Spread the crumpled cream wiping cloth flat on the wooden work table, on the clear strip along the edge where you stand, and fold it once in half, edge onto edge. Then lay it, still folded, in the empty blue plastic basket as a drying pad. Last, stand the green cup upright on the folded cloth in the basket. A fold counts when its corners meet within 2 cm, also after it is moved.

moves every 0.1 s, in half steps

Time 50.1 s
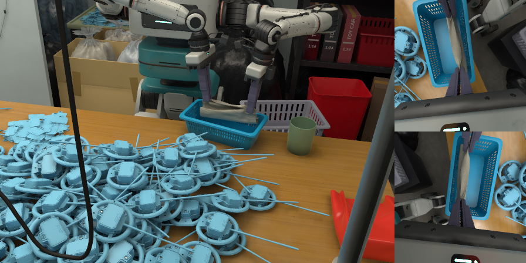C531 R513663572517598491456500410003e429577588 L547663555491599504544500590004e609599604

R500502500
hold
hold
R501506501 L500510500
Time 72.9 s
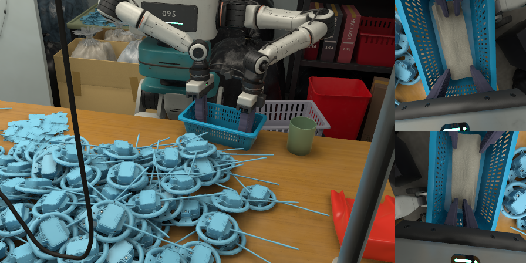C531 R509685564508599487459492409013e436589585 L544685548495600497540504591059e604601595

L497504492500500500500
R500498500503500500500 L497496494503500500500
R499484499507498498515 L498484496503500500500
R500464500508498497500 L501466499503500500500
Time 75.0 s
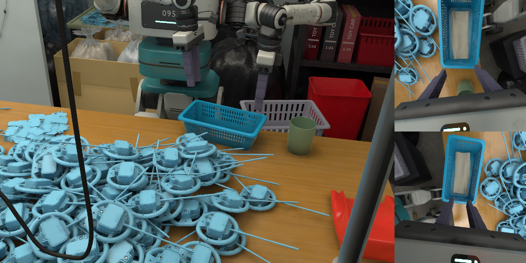C531 R502644566514599494460500409037e417571591 L552649545497600501523500597083e606593600

R406486522498498496496 L587504482500448497511
R403494522500498494500 L587510482500448497500
R403494519498500493500 L586510484500448497510
R405494521498500493500 L583508484501450496500
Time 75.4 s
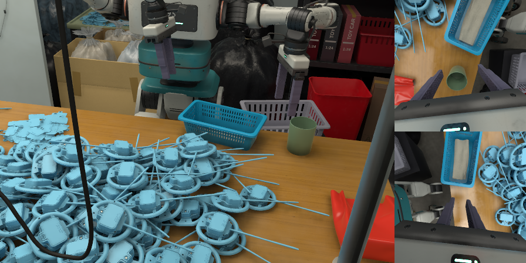C531 R478640571520598491460500408033e393571597 L573650541498600499479500598105e610597606

R410496520497500494497 L579506486501454496503
R428498516498500496500e428512542 L558504488500466497500
R452498510e455506531 L537504493499478499500
R476500505 L517502497
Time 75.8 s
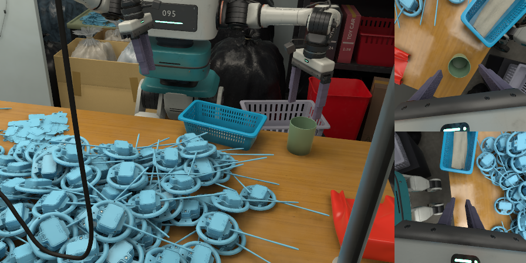C531 R463639574524596489460499408030e376574606 L586651539499600500453500588108e611599608

L507500498501498499500
hold
R500500500 L497502500500500500500
hold
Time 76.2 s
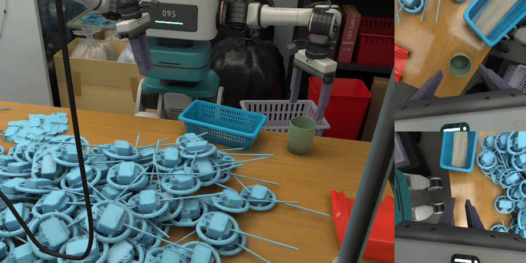C531 R462639574523597490460500408030e375574607 L587651538500600500452500588108e611599608

R500500500 L500502500
L500512500
L500528500e502500504
L500546500
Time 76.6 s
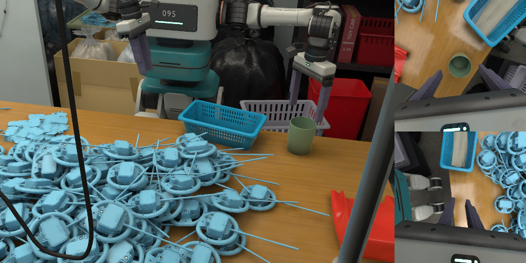C531 R462639574523597490460500408030e376574607 L587653538500600500452500588108e611599609

L500558500
L500568500
L500566500
L500552500
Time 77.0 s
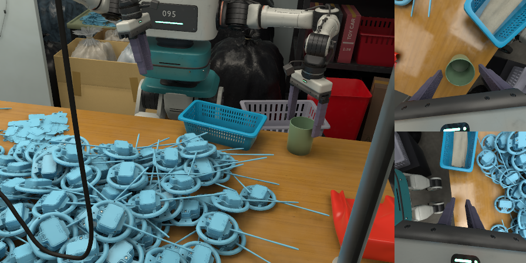C531 R462639574523597490460500408030e376574607 L587668538500600500452500588108e612602609

L500536500
L500518500
hold
hold
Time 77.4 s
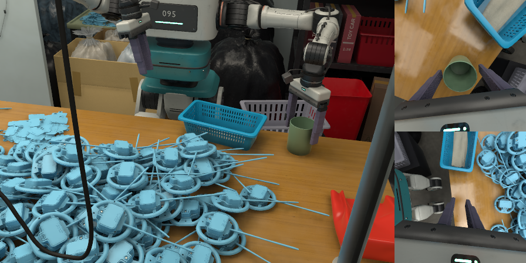C531 R462639574523597490460500408030e376574607 L587673538500600500452500588108e612603609

L500500500500500500496
hold
hold
hold
L499500501500500500496
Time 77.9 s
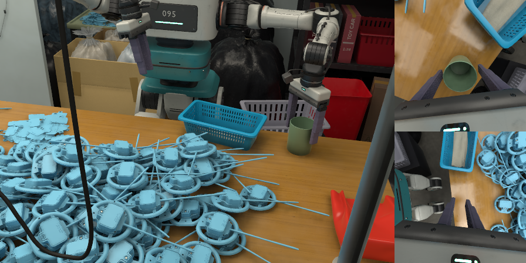C531 R462639574523597490460500408030e376574607 L587673538500600500452500588100e612603609

hold
L500500500500500500496
hold
L500500500500500500496
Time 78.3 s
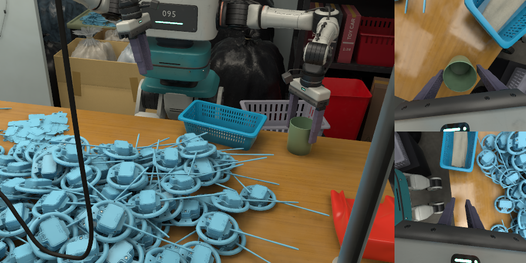C531 R462639574523597490460500408030e376574607 L587673538500600500452500588092e612603609

hold
L500500500500500500496
hold
L500500500500500500496
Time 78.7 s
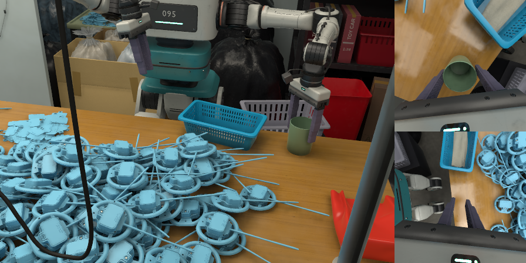C531 R462639574523597490460500408030e376574607 L587673538500600500452500588084e612603609

hold
L500500500500500500496
hold
L500500500500500500496
hold
L500498500
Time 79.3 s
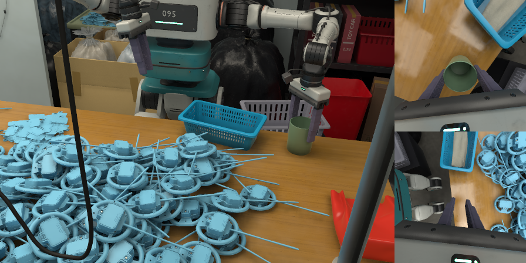C531 R462639574523597490460500408030e376574607 L587673539500600500452500588081e612603609

L499488499
L497474500
L493450502
L489428503
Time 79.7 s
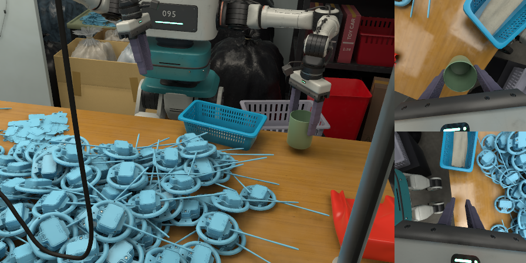C531 R462639574523597490460500408030e376574607 L586667539500600500452500588081e612602609

L479414505e494476492
L466410510e493472490
L447420516e488470483
L424436523
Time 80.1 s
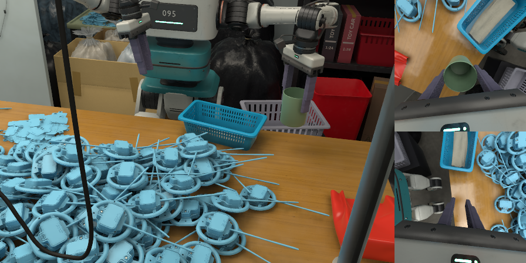C531 R462639574523597490460500408030e376574607 L579649541500600500452500588081e610597607

L406462525
L396486529
L392502531
L392508531e473472467
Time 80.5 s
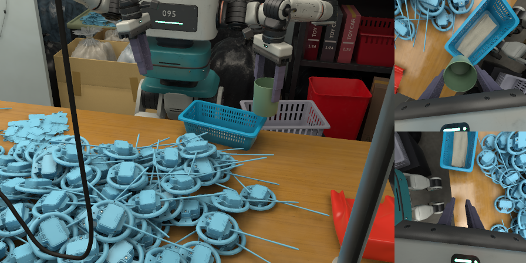C531 R462639574523597490460500408030e376574607 L557644547501600500452501588081e606592602

L391508530
L394508530
L403510528
L419508523
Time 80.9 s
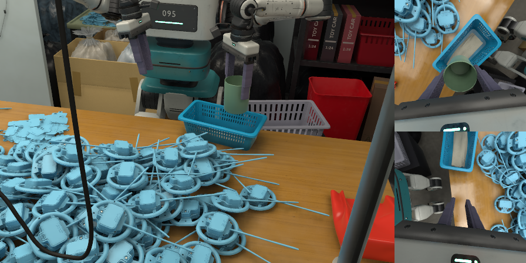C531 R462639574523597490460500408030e376574607 L532646554500600500452500588081e598586593

L443504515e471480476
L465504508
L485502505
hold
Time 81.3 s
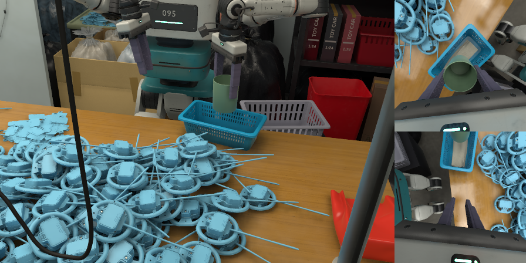C531 R462639574523597490460500408030e376574607 L526647556500600500452500588081e594583589

hold
hold
L499512499
L499528499
L501548499
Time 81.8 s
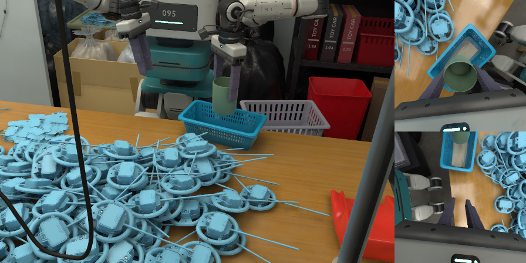C531 R462639574523597490460500408030e375574607 L526650556500600500452500588081e594584588

L501562499
L501568501
L500566500e498516493
L500556500e495512493
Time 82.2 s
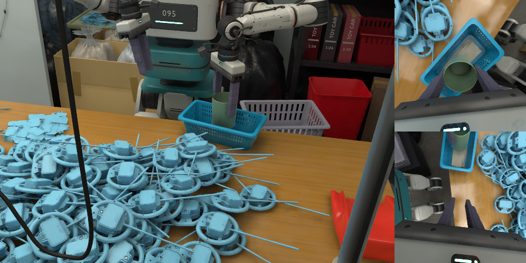C531 R462639574523597490460500408030e375574607 L526664556500600500452499588081e594589587

L500542500
L500530500
L500520500500500500517
hold
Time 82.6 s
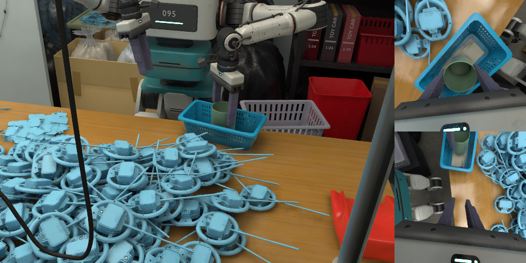C531 R462639574523597490460500408030e376574607 L526671556500600500452500588081e594592586

hold
hold
hold
L500500500
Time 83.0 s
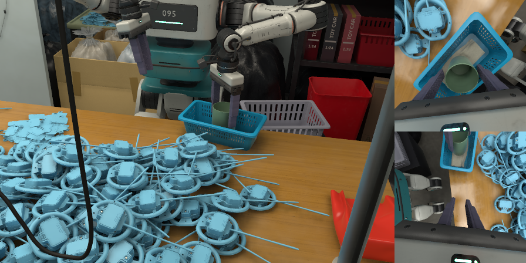C531 R462639574523597490460500408030e376574607 L526671556500600500452500588098e594592586

hold
hold
L500486500
L500470500
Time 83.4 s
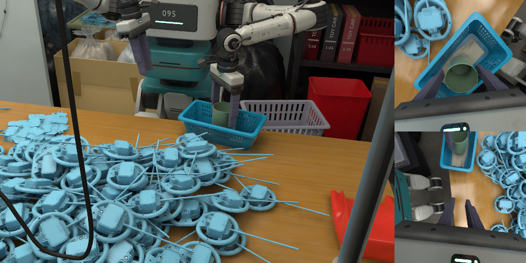C531 R462639574523597490460500408030e376574607 L526670556500600500452500588098e594591586

L500446500
L500426500
L500414500
L500412500e493462510
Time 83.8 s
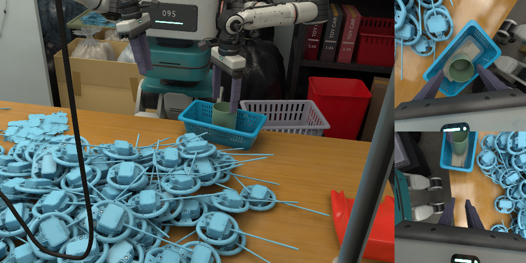C531 R462639574523597490460500408030e376574607 L526655556500600500452500588098e594587588

L500414500
L500420500
L500440500
L500462500
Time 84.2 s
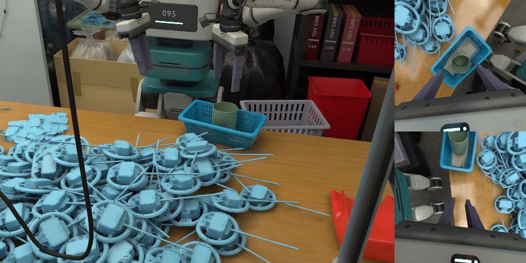C531 R462639574523597490460500408030e376574607 L526639556500600500452500588098e593580590

L500482500
hold
hold
hold
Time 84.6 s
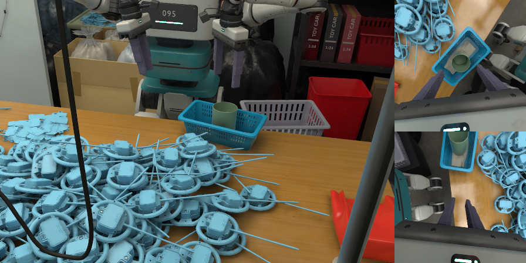C531 R462639574523597490460500408030e376574607 L526636556500600500452500588098e592580590

hold
hold
hold
hold
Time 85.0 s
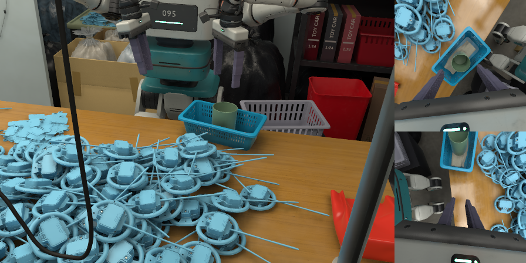C531 R462639574523597490460500408030e376574607 L526636556500600500452500588098e592580590

hold
hold
hold
hold
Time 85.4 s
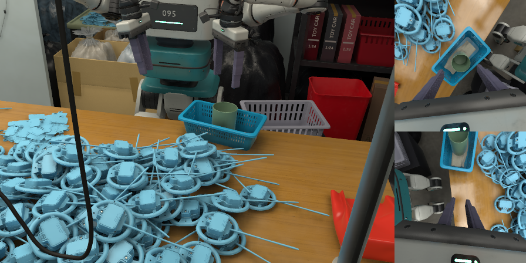C531 R462639574523597490460500408030e376574607 L526636556500600500452500588098e592580590

done
